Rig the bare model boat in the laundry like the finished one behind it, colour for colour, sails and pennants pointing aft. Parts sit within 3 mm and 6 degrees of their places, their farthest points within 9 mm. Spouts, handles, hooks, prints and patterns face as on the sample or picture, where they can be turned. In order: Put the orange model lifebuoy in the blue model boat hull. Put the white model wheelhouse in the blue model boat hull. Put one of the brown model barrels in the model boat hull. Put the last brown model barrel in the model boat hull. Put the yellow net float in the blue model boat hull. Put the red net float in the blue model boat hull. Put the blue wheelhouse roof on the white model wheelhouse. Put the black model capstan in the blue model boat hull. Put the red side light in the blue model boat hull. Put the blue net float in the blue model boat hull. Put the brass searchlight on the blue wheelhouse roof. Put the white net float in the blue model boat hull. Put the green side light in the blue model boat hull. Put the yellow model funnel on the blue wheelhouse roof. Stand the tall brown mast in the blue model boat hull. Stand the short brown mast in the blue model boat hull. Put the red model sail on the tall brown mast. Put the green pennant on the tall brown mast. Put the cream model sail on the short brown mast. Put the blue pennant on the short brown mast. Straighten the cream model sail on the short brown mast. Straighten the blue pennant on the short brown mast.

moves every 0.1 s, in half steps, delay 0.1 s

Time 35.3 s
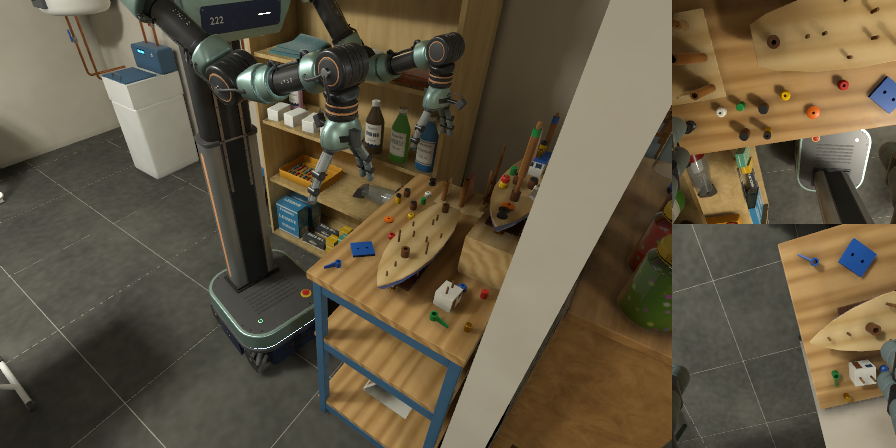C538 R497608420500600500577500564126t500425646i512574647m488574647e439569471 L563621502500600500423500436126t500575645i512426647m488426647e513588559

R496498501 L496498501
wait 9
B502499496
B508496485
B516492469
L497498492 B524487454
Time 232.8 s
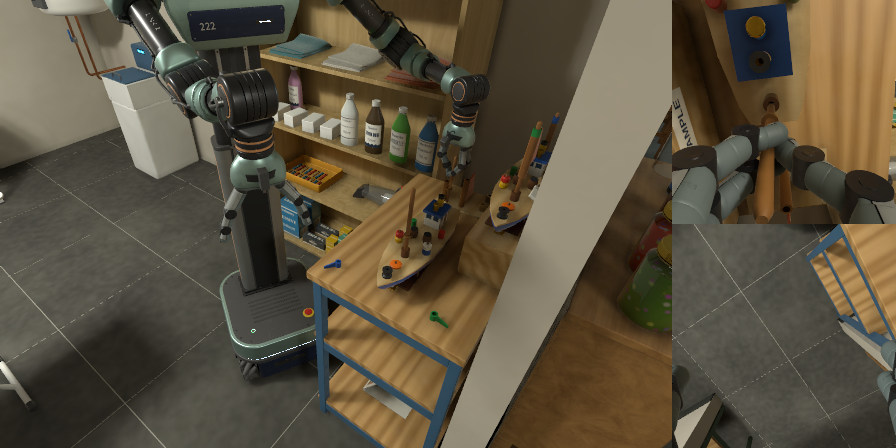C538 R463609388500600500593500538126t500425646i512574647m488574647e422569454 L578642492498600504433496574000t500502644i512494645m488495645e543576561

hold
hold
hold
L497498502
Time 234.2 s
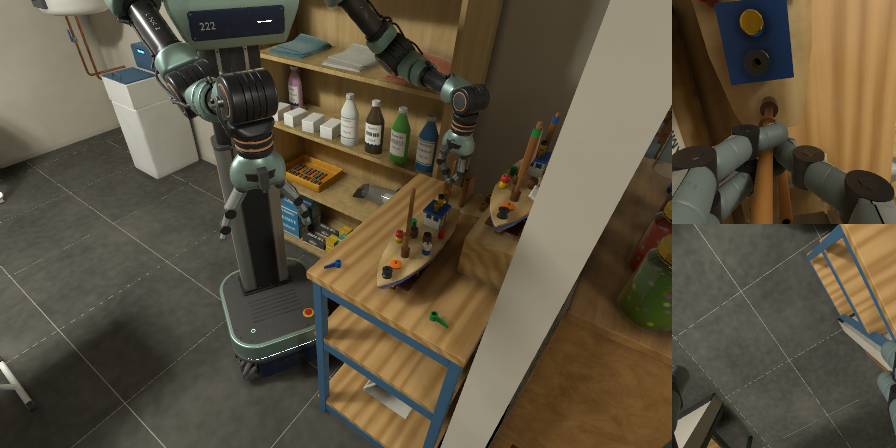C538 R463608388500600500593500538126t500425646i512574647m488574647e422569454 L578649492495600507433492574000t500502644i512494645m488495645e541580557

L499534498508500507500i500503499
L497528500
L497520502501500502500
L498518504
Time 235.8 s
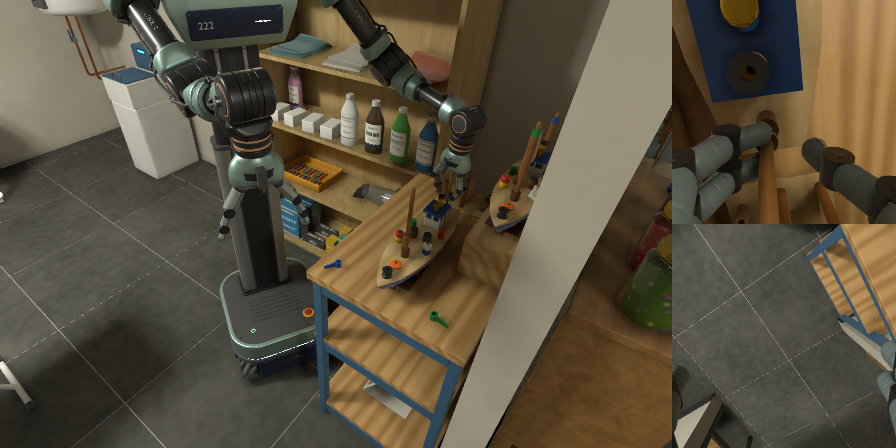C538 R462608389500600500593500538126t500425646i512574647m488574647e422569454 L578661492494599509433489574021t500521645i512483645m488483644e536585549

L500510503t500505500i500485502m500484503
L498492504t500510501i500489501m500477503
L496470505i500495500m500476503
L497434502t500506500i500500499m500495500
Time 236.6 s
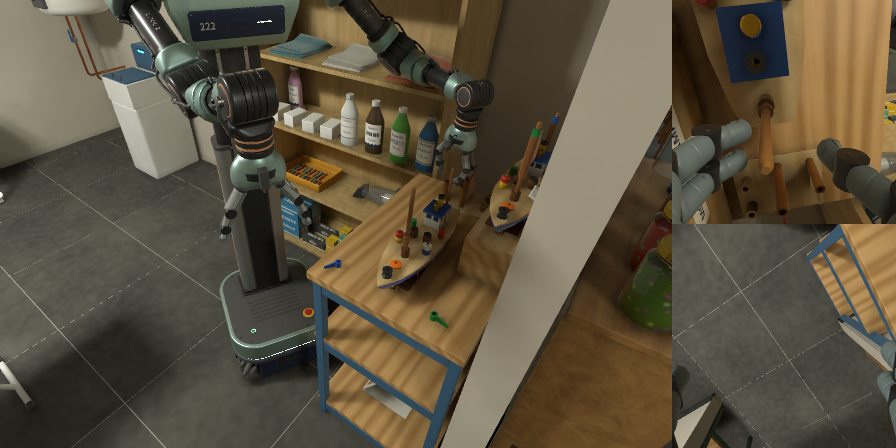C538 R463608388500600500593500538126t500425646i512574647m488574647e422570454 L578644492494599509433489574046t500531646i512470646m488467647e542579556

L545492556493510498500
L558538574492512496500
L561556574491512494500
L557562572491512494500
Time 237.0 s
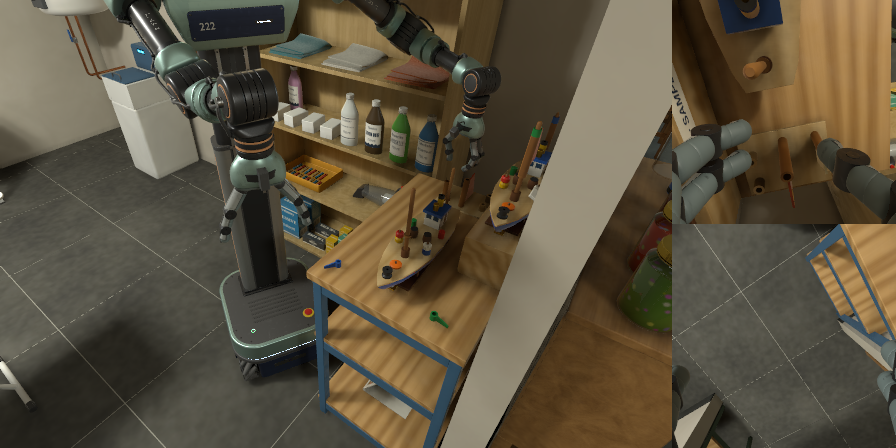C538 R463609388500600500593500538126t500425646i512574647m488574647e422569454 L588641503497600505438494578044t500532645i512470646m488470646e549567567

L557564572491514494500
L552564566491512494500
L541558554494510495500
L528548541496506495500
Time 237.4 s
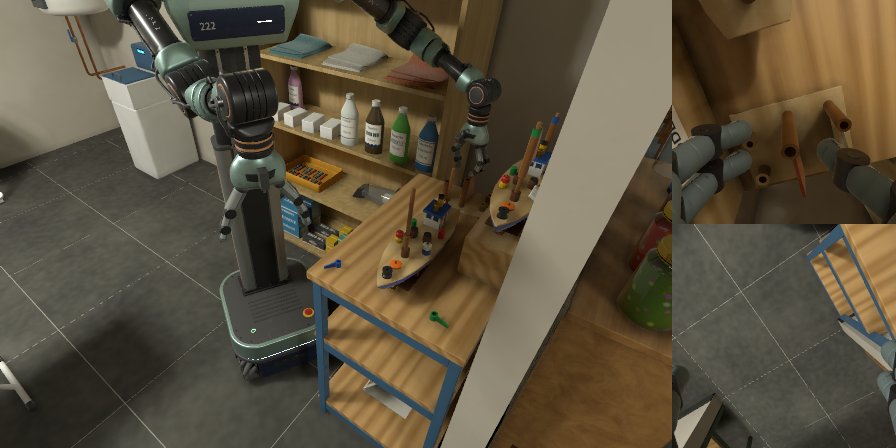C538 R463609388500600500593500538126t500425646i512574647m488574647e422569454 L600655517500600498445501584044t500532645i512470646m488470646e549565572

L517532522498504497500
L506516511
hold
hold
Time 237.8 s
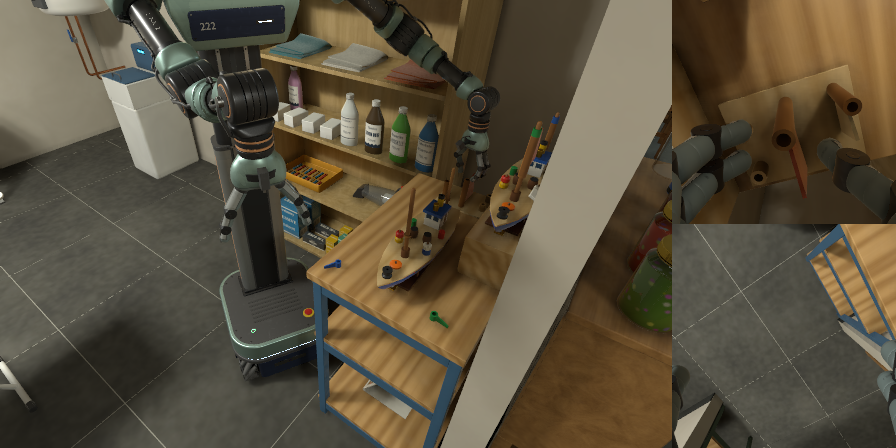C538 R463609388500600500593500538126t500425646i512574647m488574647e422569454 L603661521501600497448503585044t500532645i512470646m488470646e547568570

hold
hold
hold
L497496500
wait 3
L498508504499502498500t500495500i500504500m500505500
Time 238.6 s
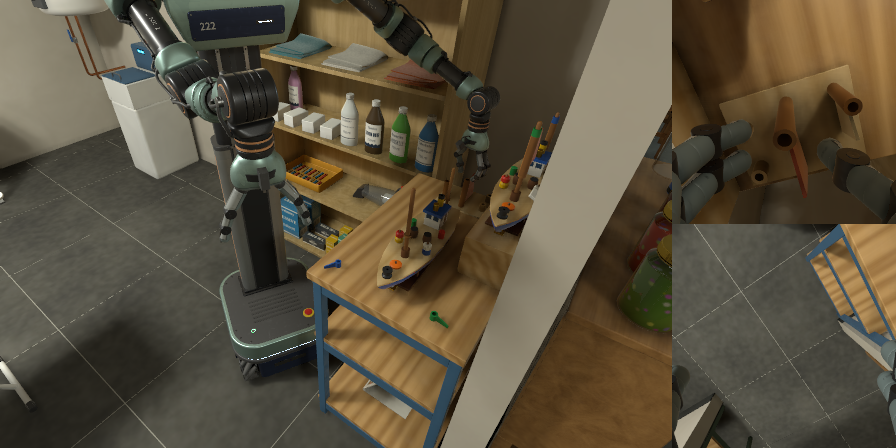C538 R463609388500600500593500538126t500425646i512574647m488574647e422569454 L603661521501600497447503585044t500532645i512470646m488470646e547568570

L499520506499504498500
L499524506499504498500t500495500
L498522504t500495500i500504500m500505500
L498520504t500495500i500504500
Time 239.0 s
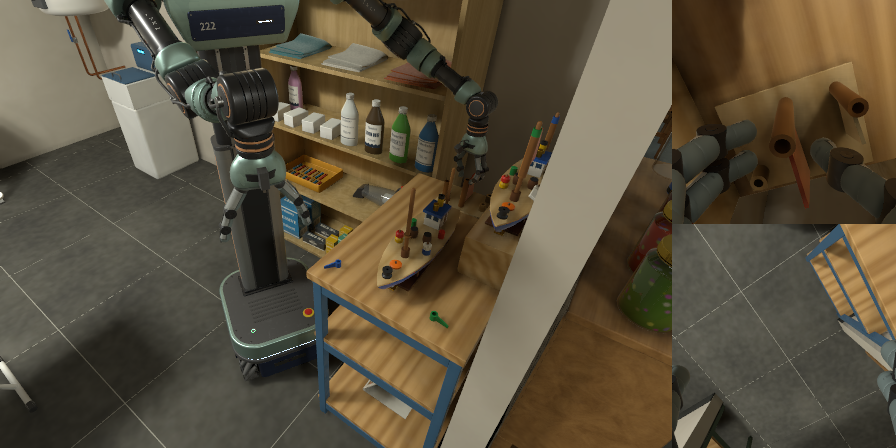C538 R463609388500600500593500538126t500425646i512574647m488574647e422569454 L604665522502600496449504586035t500527645i512474646m488474646e546571568

L497518502t500495500m500504500
L498510501t500495500i500504500m500504500
Lt500495500i500504500m500504500
Lt500495500m500504500
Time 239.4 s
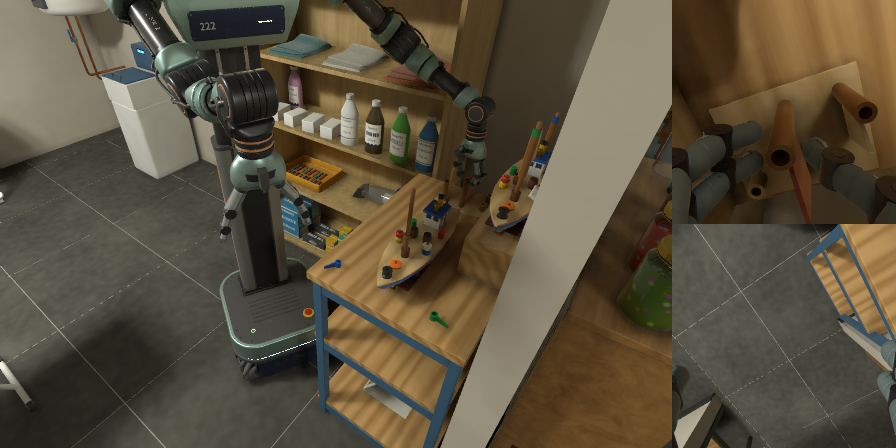C538 R463609388500600500593500538126t500425646i512574647m488574647e422569454 L604669522502600496449504586025t500521645i512478646m488479646e545573566

Lt500495500i500504500m500504500
Lt500495500m500504500
L497496502500502500500t500495500i500504500m500504500
Lt500495500i500504500m500504500
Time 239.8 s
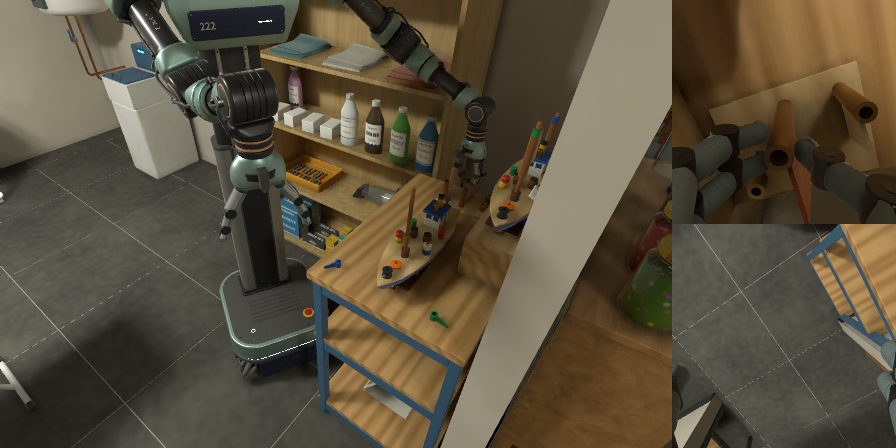C538 R463609388500600500593500538126t500425646i512574647m488574647e422569454 L604669522502600496450504586015t500515645i512482646m488484646e545573565

L497494500t500495500m500505500
L497478500t500501500i500504501m500499500
L498460501m500499500
L497442502t500494497i500502499m500504498
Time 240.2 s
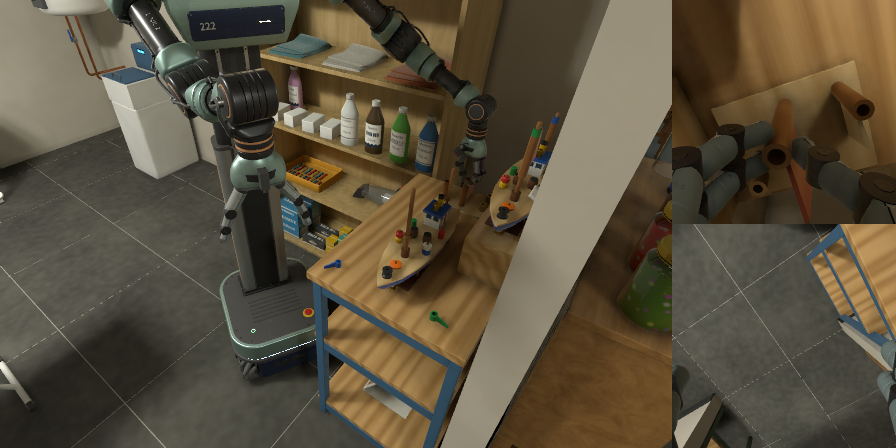C538 R463609388500600500593500538126t500425646i512574647m488574647e422569454 L604667522502600496450504587011t500513646i512485647m488484647e545573566

L498432501t500487495i500505497m500510497
L504418492m500509497
L511406484t500488495i500506497m500510496
L518398477503502500500i500508497m500511496
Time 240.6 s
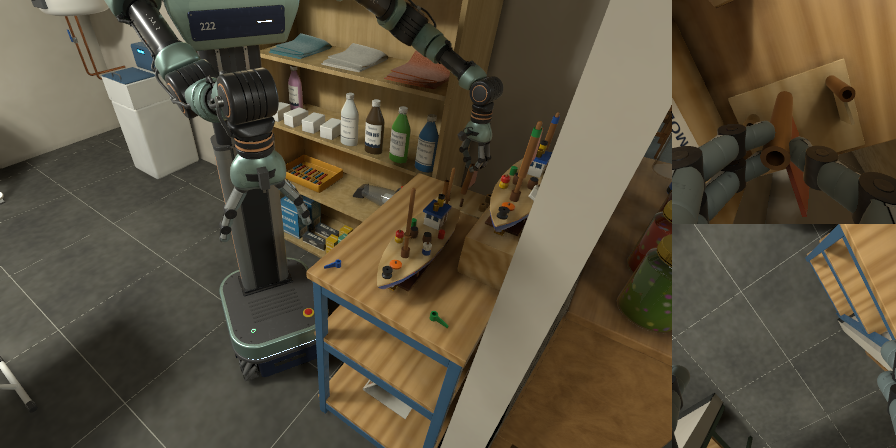C538 R463608389500600500593500538126t500425646i512574647m488574647e422569454 L604654521502600496450504587008t500511645i512486646m488485647e550562573

L522398473
L526394468501502502500
L528394467501502502500
L526398468501504502500
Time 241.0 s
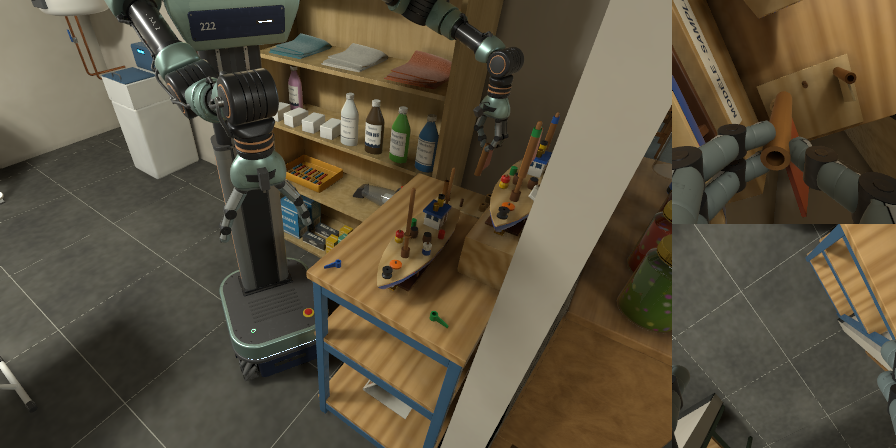C538 R463609388500600500593500538126t500425646i512574647m488574647e422569454 L610631514502600498451503587008t500510645i512486646m488485647e558548573

L526398471501502502500
L524408475503502500500
L519420476503502500500
L513438480t500488495m500512496
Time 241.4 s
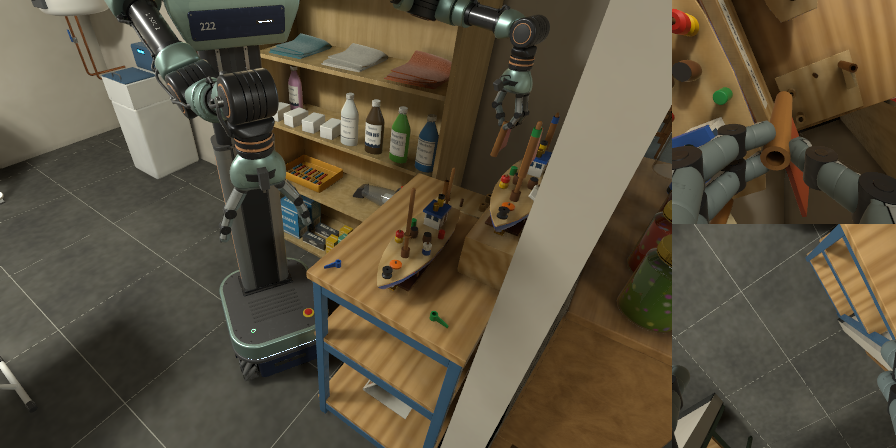C538 R463609388500600500593500538126t500425646i512574647m488574647e422569454 L616613509501600499453501588008t500510645i512486646m488485647e560545567

L506458488
L500478497t500489495m500511496
hold
hold
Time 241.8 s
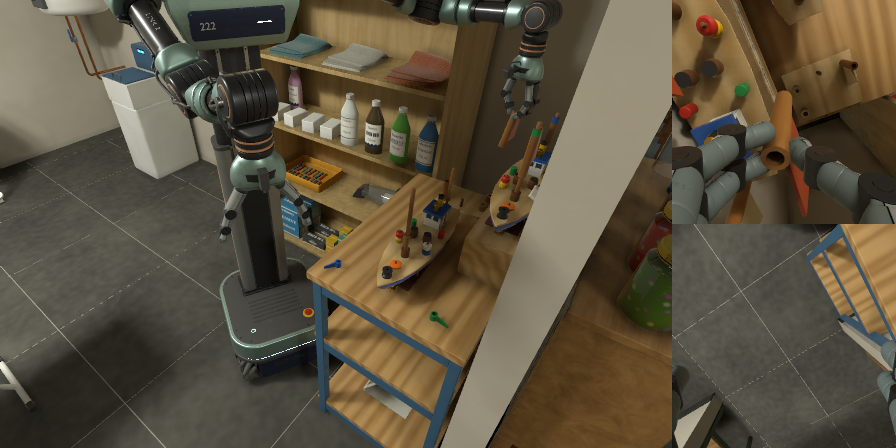C538 R463609388500600500593500538126t500425646i512574647m488574647e422570454 L618604505500600500453500588007t500510645i512486646m488485647e561547562

hold
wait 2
L495498504
hold
hold
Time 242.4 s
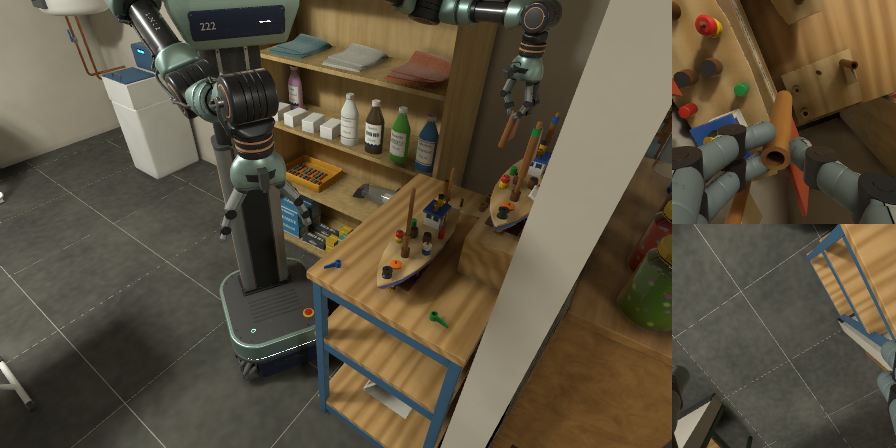C538 R463609388500600500593500538126t500425646i512574647m488574647e422570454 L618604505500600500453500588008t500510645i512486646m488485647e561547562

hold
B501498501
B503492502
B506484504
B510475506
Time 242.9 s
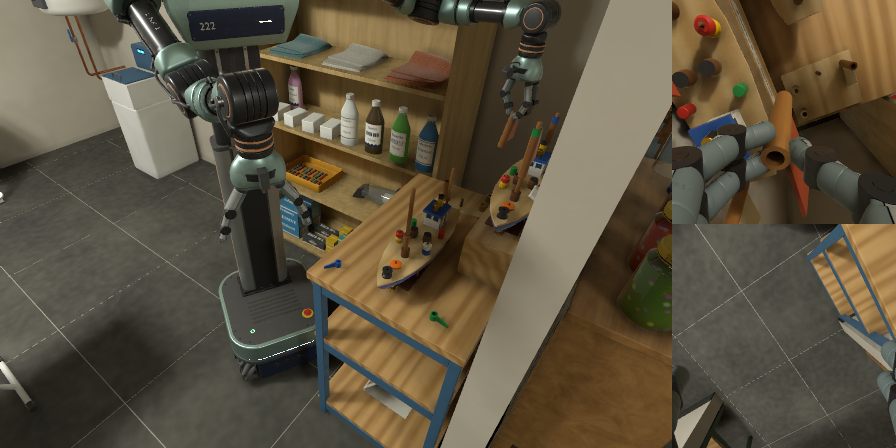C538 R462608388499600500592501538126t500425646i512574647m488574647e421570453 L617604505500600500453500588008t500510645i512486646m488485647e560547562

B513466508
B516458510
B519451511
B521446513
